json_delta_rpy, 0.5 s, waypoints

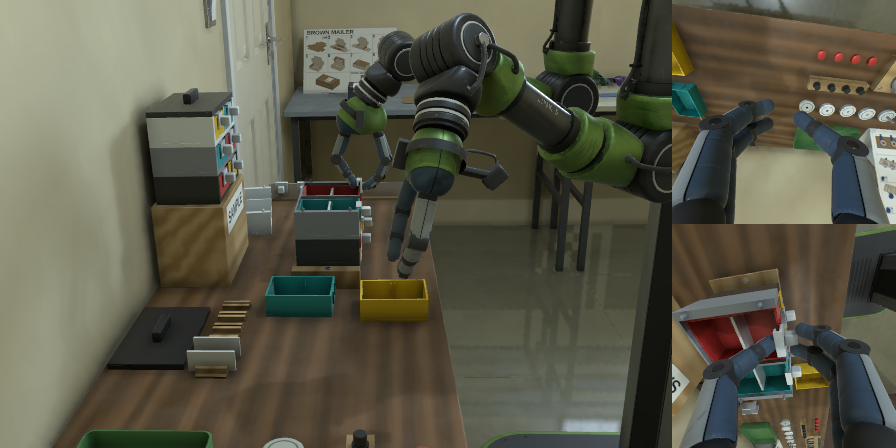R 474 -92 150, 2 9 -100, -100 5 -1, 15, tips 0 -15 145, 12 20 147, -12 14 145. L 412 423 216, 25 0 -97, -2 100 -1, 21, tips 0 20 145, 12 -19 147, -12 -19 147. Base. Camera 440 1188 542, 6 -94 -35, -100 -6 -3

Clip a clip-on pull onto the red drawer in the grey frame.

{"right": {"position": {"x": 0.0, "y": 3.2, "z": -4.4}, "rotation": {"roll": -7.5, "pitch": -0.1, "yaw": 0.0}, "grip": 0.00, "thumb": {"thumb_x": 0.0, "thumb_y": 11.0, "thumb_z": -4.0}, "index": {"index_x": 0.0, "index_y": -17.7, "index_z": -6.8}, "middle": {"middle_x": 0.0, "middle_y": -3.6, "middle_z": -1.1}}, "left": {"position": {"x": 0.1, "y": 0.1, "z": -0.2}, "thumb": {"thumb_x": 0.0, "thumb_y": -0.2, "thumb_z": -0.6}, "index": {"index_x": 0.0, "index_y": 0.6, "index_z": -0.2}, "middle": {"middle_x": 0.0, "middle_y": -0.1, "middle_z": 0.0}}, "base": {"forward": 0.0, "left": -0.1, "turn_left": 0.0}}
